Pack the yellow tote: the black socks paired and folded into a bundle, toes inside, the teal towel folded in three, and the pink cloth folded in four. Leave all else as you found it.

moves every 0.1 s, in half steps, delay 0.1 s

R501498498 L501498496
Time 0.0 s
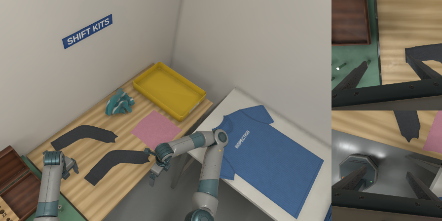C553 R529832387500600500554500584128e602789422 L412828369500600500554500584128e428773286

B502498498
B507494494
B514487489
B521480484
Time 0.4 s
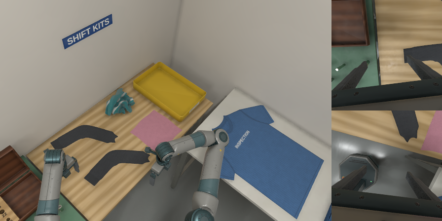C553 R530832390500600500555500583128e604789425 L413828374500600500555500583128e428773292

B527474479
B533469473
B538464469
B542459466
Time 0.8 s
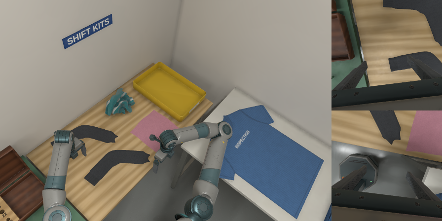C553 R536832411500600500562500579128e612789439 L418828404500600500562500579128e427773320

B544456464
B547454461
B548452459
B549451459
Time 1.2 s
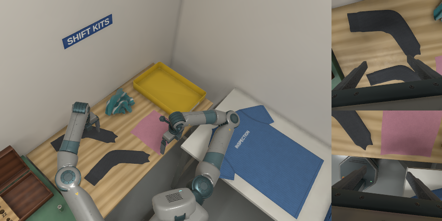C553 R546832437500600500569500572128e623789454 L428828441500600500569500572128e428773351

B549452460
B548454461
B545456462
B542459465
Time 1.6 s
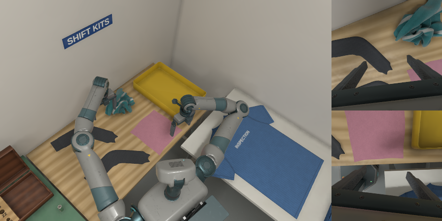C553 R564832469500600500578500562128e645789478 L447829489500600499578500562128e436773405

B538463469
B533468473
B528473477
B522479482
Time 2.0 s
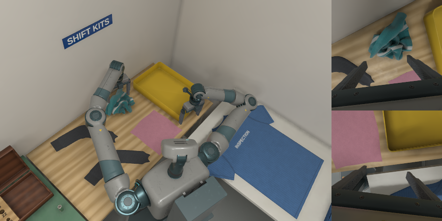C553 R576832486500600500583500556128e656789487 L462828515500600499583501556128e443773429

B515486487
B508492493
hold
hold
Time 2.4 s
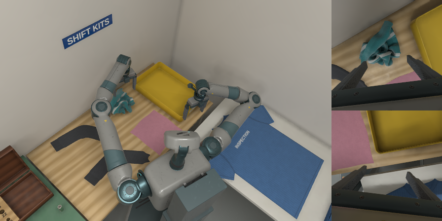C553 R582832492500600500585500553128e663788493 L468828526500600499585501553128e447773443

hold
hold
R500500500
hold
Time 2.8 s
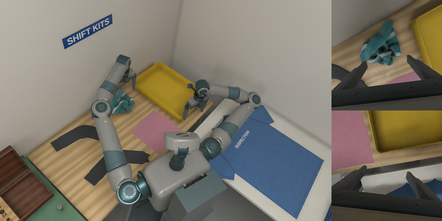C553 R582832492500600500585500553128e663789493 L468828526500600500585500553128e448773443

hold
hold
R448504484500508500492 L464506464500498500492
R398510472500518500484 L431514433500496500484
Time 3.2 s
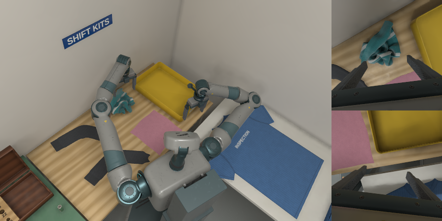C553 R581832492500600500585500553128e663789493 L468828525500600500585500553128e448773443

R357514461500524500500e358472594 L401520409501494498500
R347514458500526500492e341470588 L394522405501494498492e377510418
R354516458500526500500e338474574 L399520402e388510415
R357516459500526500492e332480561 L405518402500496500492e400510417
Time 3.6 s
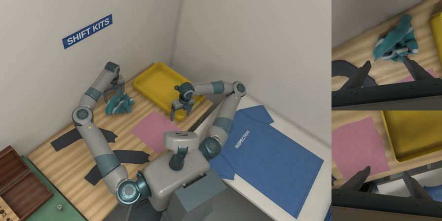C553 R554835485501600500592499538104e633783510 L449833508500600500583500556104e422775427

R357516459499526502500e330484547 L405520404498494499500e408516412
R353516460501526503492e330486535 L402520405498494499492
R354516458501526503500e332492523 L400520405498494499500
R354516458501524503492e335496511 L400520405500494500492
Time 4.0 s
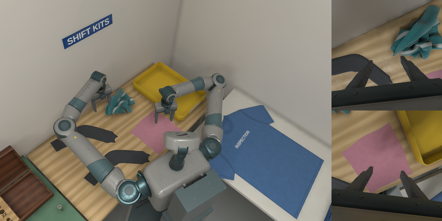C553 R528839478501600500597499522088e602779517 L432836492500600500581500559088e406777410

R353516460499524502500e339494498 L400520405500494500500
R353516460501526503492e343500488 L402520405498494499492
R354516463501526503500e347500477 L404520406498494499500
R355516461501526503492 L404520406498496499492
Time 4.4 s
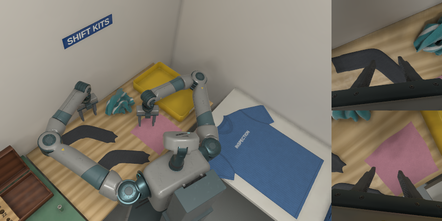C553 R501842471501600500600499507072e572778515 L414840475500600500579500562072e394780392

R356516463499526502500 L404520406500496500500
R356516463499526502492 L403520408499494502492
R356514463501526503500 L403520408499494502500
R356514463501526503492 L405520409500494500492e477516411
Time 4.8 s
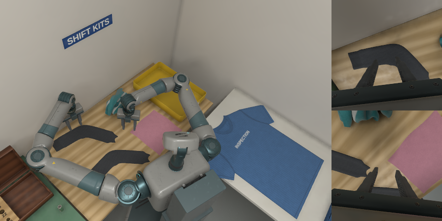C553 R478845464501600499600498493056e553779510 L398844460500600501577499564056e389784377

R356516463501524503500 L404518406500494500500e481514410
R365516467501524503500 L410518413e486516421
R408510478 L439510440e492512450
R456502493501508504500
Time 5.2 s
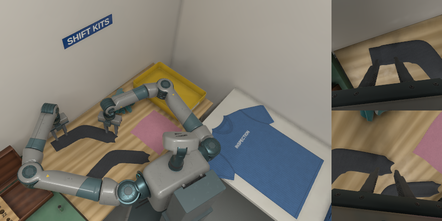C553 R451848457502600500597498477048e527781495 L380848443501600501575499566048e385787357

R490498503 L498498493
hold
hold
R501498498502500501500
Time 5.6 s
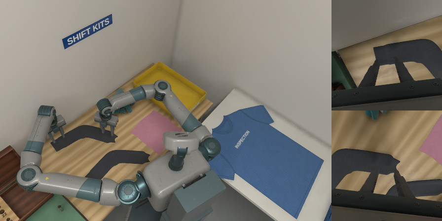C553 R450848457500600500597500476048e526782495 L379848442500600501575499566048e385787357

hold
L503496499
L504494499
R504498501
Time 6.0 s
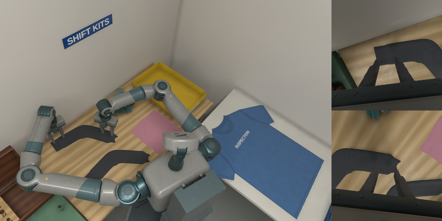C553 R449848457500600500597500476048e526781494 L379848442500600501575499566048e385787356

hold
hold
hold
R504536501500504500500 L504536501500502500500
R503572503500506500500 L503572503500504500500
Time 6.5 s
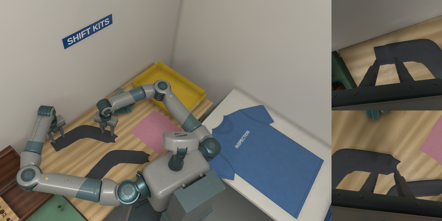C553 R450848457500600500597500476048e526781494 L379848442500600501575499566048e385787357

R503588503500506500500 L503588503500506500500
R502574501 L501574504
R503542499 L502542501
R503518499499500502460 L503516499499498502460
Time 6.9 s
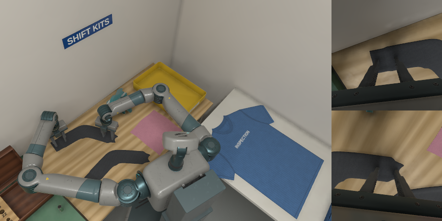C553 R450863458500600500596500472048e526789495 L379863443501600500577499564048e384793357

R503502499500498500490 L503504499500498500490
R502502501500496500490 L503504499500496500490
R502502501500496500490 L501504498500496500493
R502502501500496500490 L501504498500496500490
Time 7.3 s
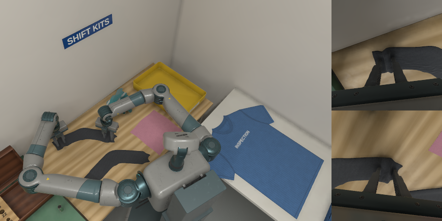C553 R450863457500600500596500474035e526791495 L379863443500600501576500565015e384794357

R504502499500496500490 L503504499500498500495
R504502499501496498490 L503504499500496500500
R504502499501496498490
R503502499499498497491 L503504499498496499500
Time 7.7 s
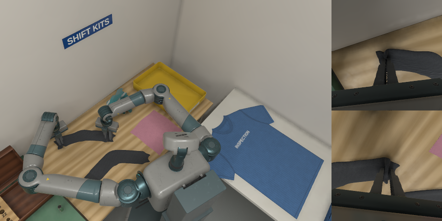C553 R450863458500600501597500476018e526791496 L379863443500600501574500567003e384794357

R503502499498498499491
R504502499500498500495 L503504499498496499500
R504502499500498500495
hold
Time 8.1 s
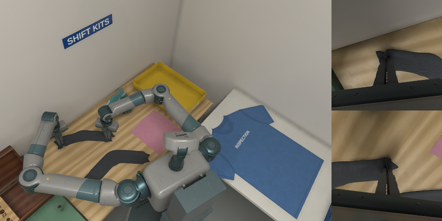C553 R450863457500600500597500477003e526791496 L379863443500600500573500568003e384794358

L501504498500500500500
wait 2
R510462495 L512464491e501478492
R521424488 L524424481
R533396480500496500500 L541396470500498500500
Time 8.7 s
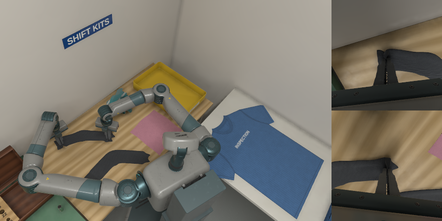C553 R450858457500600500597500478003e527787496 L380858442500600500573500568003e384791356

R549400471500494500500 L555398458497496497500
R560426462500490500500 L571426445496490494500
R571456455501488498500e528464512 L585454435493488491500
R578482449501486498500 L596478428491486490500
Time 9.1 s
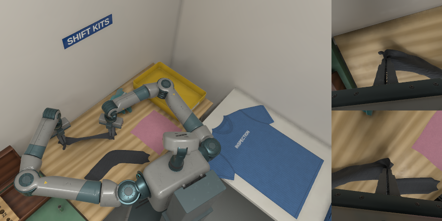C553 R460844451499600500599501483003e531778498 L392844433502600499570499572003e384786349

R582492449501486498500 L599492425489484490500
R585500447498484499500 L602498424489484490500e501498467
R584502449498484499500 L604502425489484490500
R582504449498484499500 L604504425491484490500
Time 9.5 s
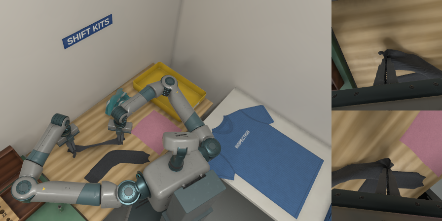C553 R473843443499600501600501491003e535776500 L407843421507600494564500577003e384786344

R581508446499486497500 L602508424491486490500
R580514448499490497500 L599514425492488493500
R580524450499492497500 L598522427494492494500
R576534453 L595534432
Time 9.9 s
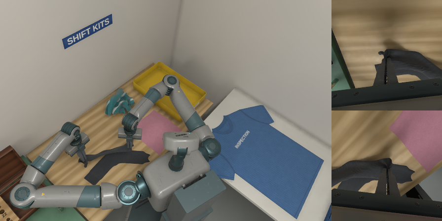C553 R487845433500600500600500499003e538776501 L425845408512599490557501582003e385787337

R569546457 L587544436e502512477
R553558464 L571558451
R535566474500500500500 L555566466
R514564486e484540496 L536562488
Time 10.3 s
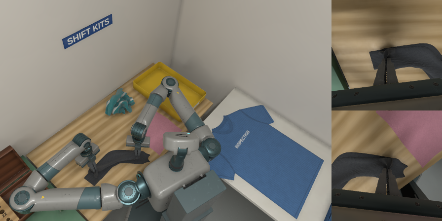C553 R499856426500600500600500500003e536782502 L440856397513599489556501583003e385790334

R498554493 L524552504
R492534497 L512532508
L507514505
R504502499 L501504496
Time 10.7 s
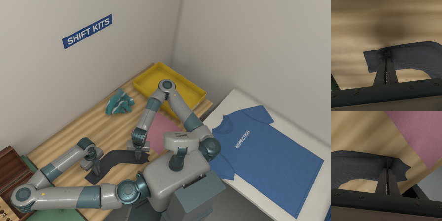C553 R498863425500600500600500500003e534786501 L443862398513599489556502583003e384792337

R513504500500500500512 L495506490500500500513
R521504501 L492506482
R527504501500500500526 L489506477498498499524
R528502499 L487504476
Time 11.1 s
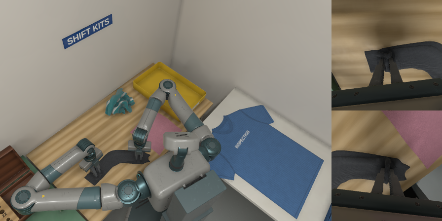C553 R501863425500600500600500500031e535786502 L441862396513599490556501583033e385793333

R528502499500500500517 L488504479498500499516
R522504499 L490504481
R513496500 L495498490
R504458499499500497497 L495460496499500502497
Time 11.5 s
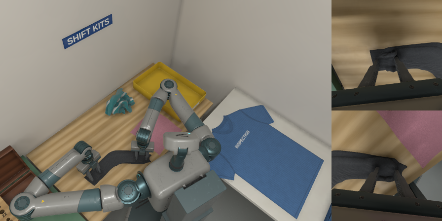C553 R504863425499600500600501500048e536786503 L439862393514598490556501583049e386794328

R496422501501496498505 L491420507
R473420499500488500500 L475402534502500505500
R453446496500480500512 L456414563504500506500
R434476493500474500500 L439434587504500508500e494464557
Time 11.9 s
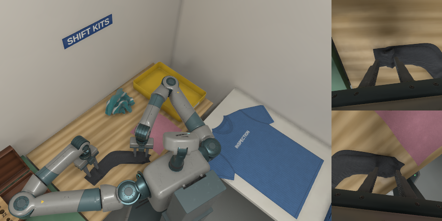C553 R500851425500600500600500506059e536778501 L435848398512599491556501583049e385789331

R425490496500470500505 L430446596506500508503
R423498496500468500500 L429450598507500511505
R424498494500468500506 L429450598507500511500
R424498492499470502500 L428450600509500512500
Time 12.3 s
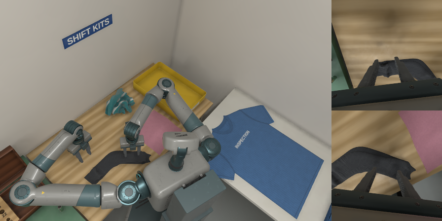C553 R486850424501600500597499525070e529780497 L422839415507600494556501583051e385783342

R424500494501470503506 L428452600509500510500
R423500496501470503500 L428452600509500510500e505474563
R427500495501470503500 L432454595507500509500
R451498495499480502500 L454468564506500508500
